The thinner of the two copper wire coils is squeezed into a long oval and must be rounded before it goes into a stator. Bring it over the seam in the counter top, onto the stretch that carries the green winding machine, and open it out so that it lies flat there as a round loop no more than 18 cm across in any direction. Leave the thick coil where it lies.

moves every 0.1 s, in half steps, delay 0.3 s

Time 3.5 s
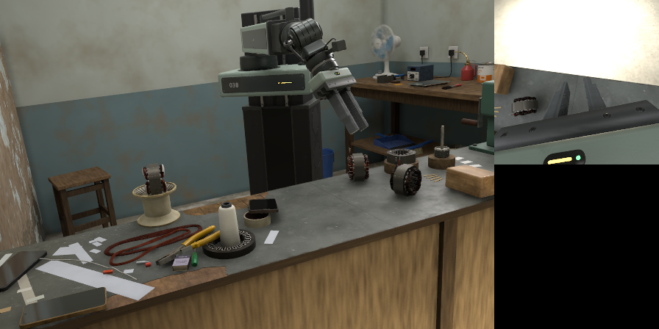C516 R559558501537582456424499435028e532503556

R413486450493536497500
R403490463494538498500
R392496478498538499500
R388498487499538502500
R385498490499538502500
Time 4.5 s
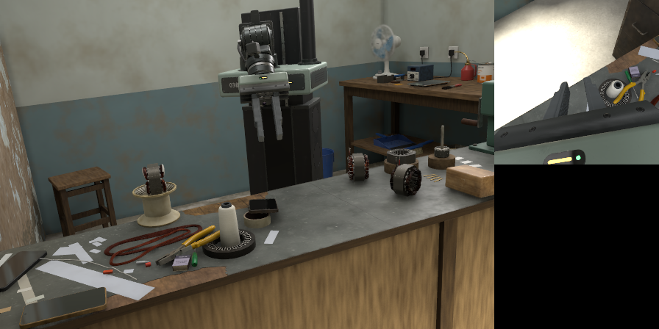C516 R505554484501576436400501499028e507503552

R386500517501540503500
R390498529501538503500
R390498534499538502500
R389500536502540501500
R389500536502540501500
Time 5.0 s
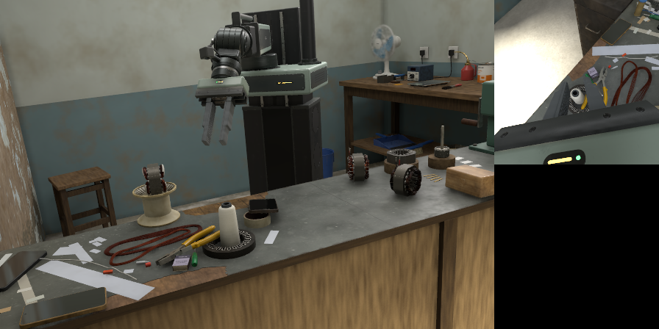C516 R478555484481577439405501530028e494503550

R389500538501540503500
R389500538501540503500
R404500533502536501500
R426500525500526500500
R456498516501516503500
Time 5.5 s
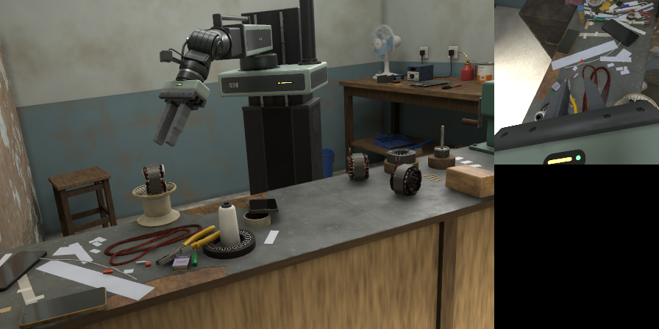C516 R445555495459577450423500564028e481503552

hold
R497498501
R500500500500500500500
R500500500
hold
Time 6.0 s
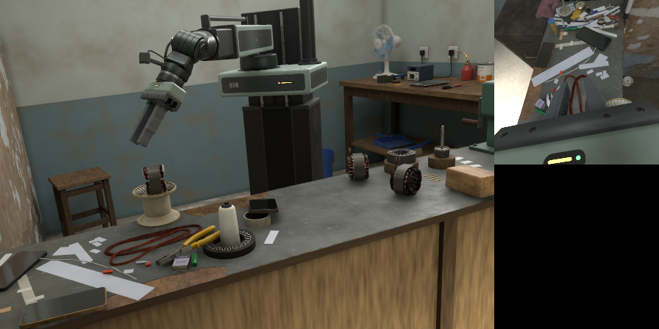C516 R432555499451577458435500576028e472503551

R500502500
R500512500e500514500
R500526500e500528500
R500540500e498538499
R500552500e497544497
R500558500e496546494
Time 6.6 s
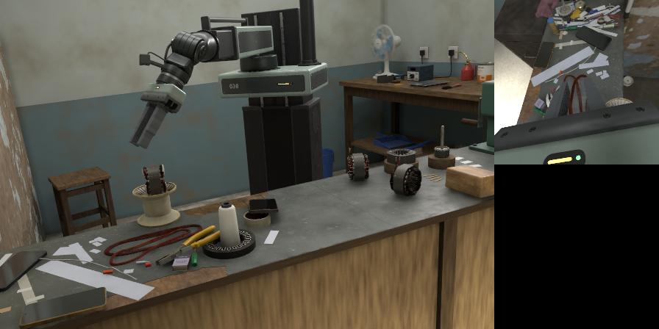C516 R432556499451577458435500576028e472504551

R500556500e497544497
R500554500e499544497
R500550500e500544500
R500550500e500544500
R500552500e500544500
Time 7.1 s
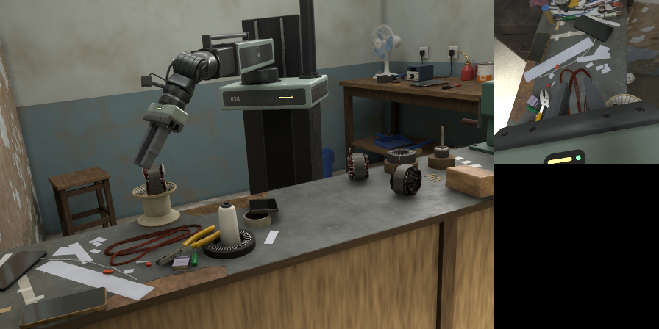C516 R432568499452578459435500576028e472516550

R500550500e500544500
R499550502e500544500
R500550500e500544500
R500548500e500544500
R500540500e505544504
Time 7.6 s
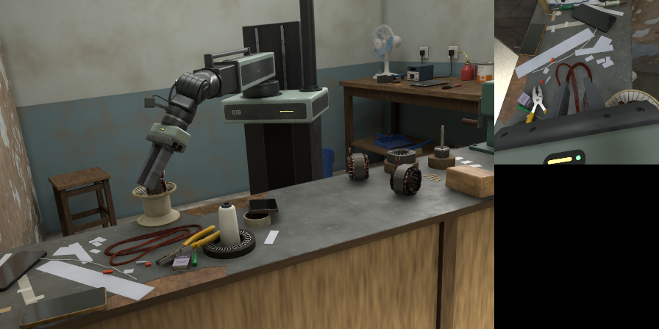C516 R432582499452578459435500576028e472528550

R500528500e505534504
R500512500
hold
hold
hold
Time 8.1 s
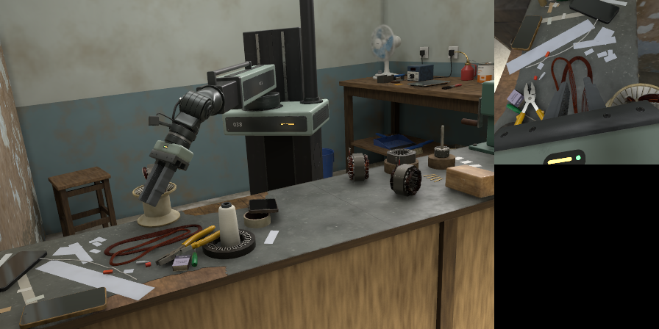C516 R432591499451577458435500576028e472540551

hold
R499510497504500495496
R499520493509500489500
R496532490513500484500
R495538487519500480500
R495538485521500476500
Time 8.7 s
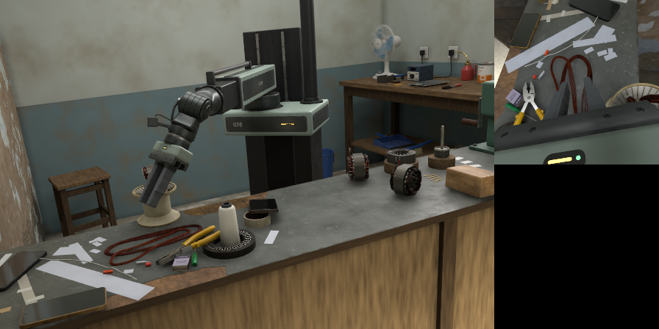C516 R432592499452578459435500576028e472540550

R495534485522500474500
R495530487522500474500
R494526484524500475500
R495522485524500475500
R495518487521502476500
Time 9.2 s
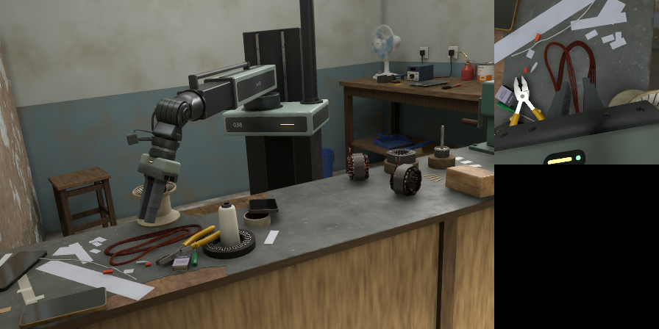C516 R431601496468591472435500576024e461540537

R496512490517500481500
R497506492513500486500
hold
hold
hold
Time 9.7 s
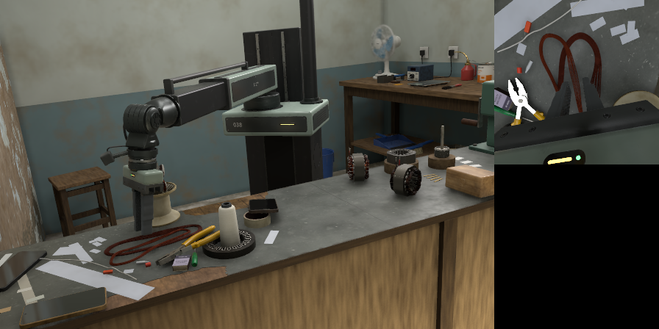C516 R429607492490599492435499576024e447540521

R500504500
R500516500e498516499
R500528500e498530499
R500532500e498532499
R500522500e498522499
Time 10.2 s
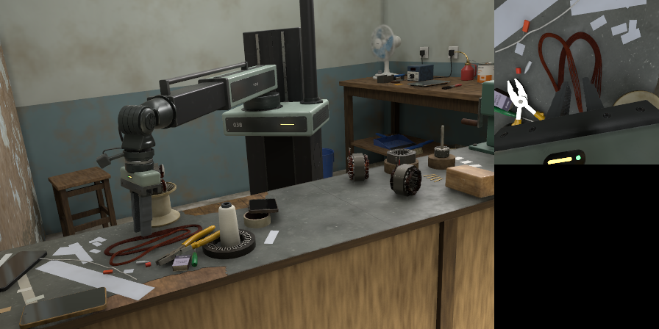C516 R429607492492599493435500576024e445540519

hold
hold
hold
hold
hold
hold
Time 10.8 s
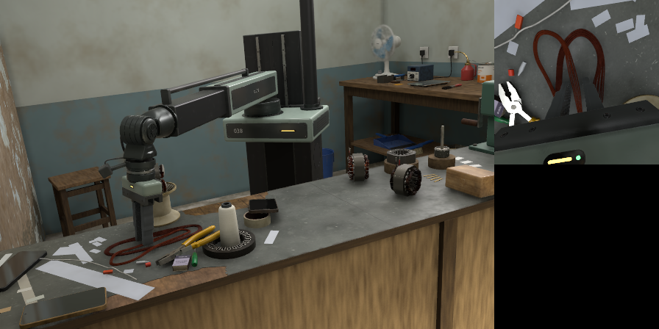C516 R429613492491599493435500576024e445546519

hold
R500502500
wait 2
R500502500
hold
R500504500
hold
R500504500
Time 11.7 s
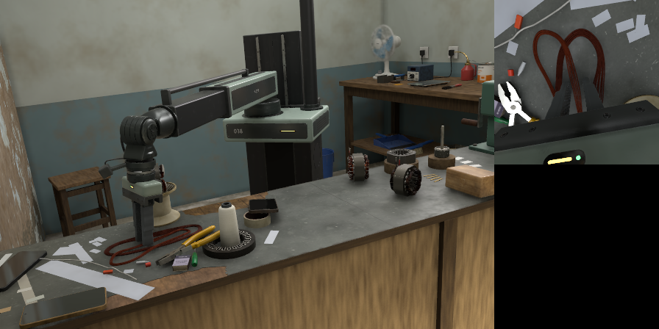C516 R429613492491599493435499576024e445546519

R500504500
R500500500
hold
hold
hold
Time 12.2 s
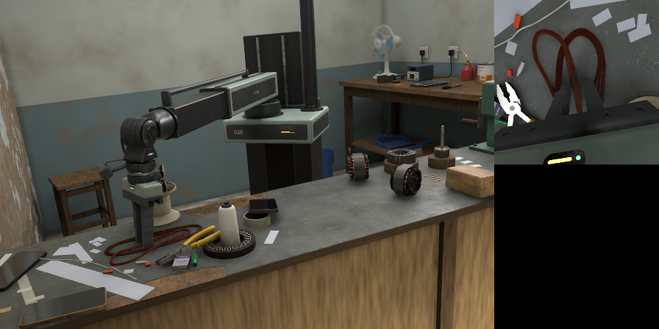C516 R429614492491599493435500576024e445547519

hold
R500500500500500500476
hold
hold
hold
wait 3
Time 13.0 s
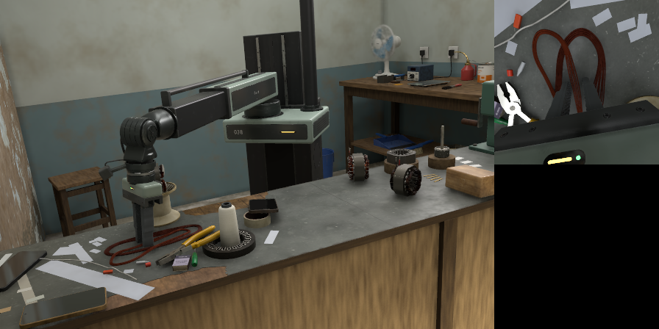C516 R429614492492599493435500576023e445547519

hold
R500498500
R500490500e501490498
R500476500e501476498
R500460500e503464499
R500446500e504456502
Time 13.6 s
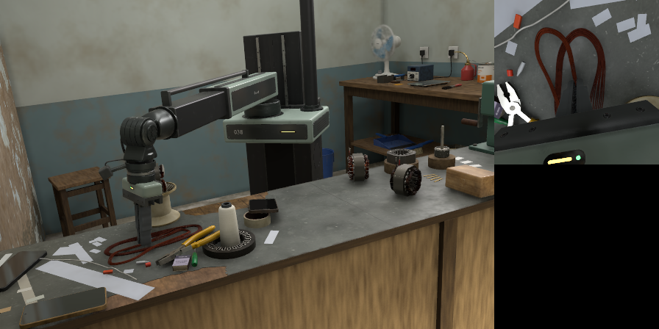C516 R429614492492599493435500576003e445547519

R500440500e504454502
R500442500e504454502
R500442500e502456501
R500442500e502456501
R500442500e502456501
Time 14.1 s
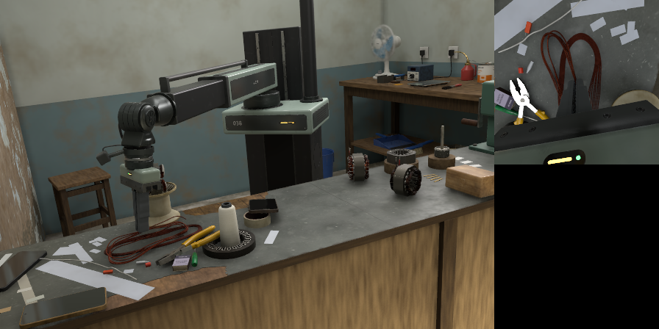C516 R429605492491599493435500576003e445537519

R500442500e502456501
R500448500e500456500
R500460500e497460497
R499478502
hold
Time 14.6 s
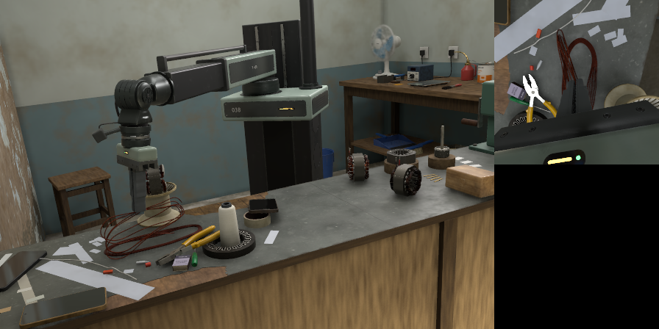C516 R429593492491599493435500576003e445525519

R500502500
hold
hold
hold
hold
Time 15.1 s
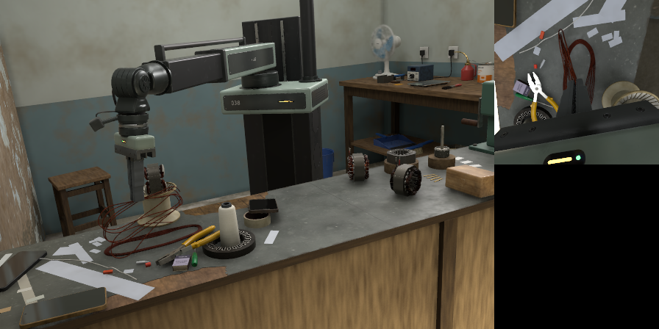C516 R429586492492599493435500576003e445520519

R521500502496500498500
R543500505493502495500
R568498509491502492500
R585498510488502488500
R596496510488502488500
R596494510488502488500
R596494510486502487500
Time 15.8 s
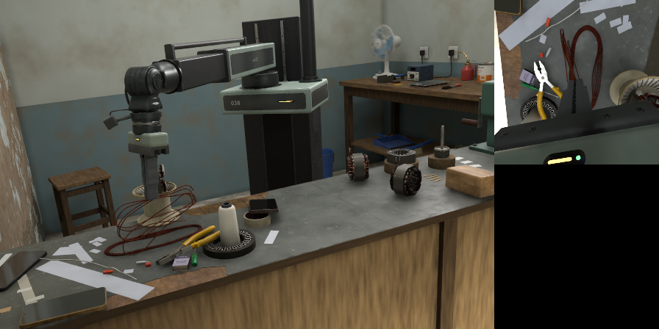C516 R440586493496599488436507577003e450520523

R593492511486502487500
R594490509486502487500
R594490509486502487500
R593488511486504487500
R590486512486504487500
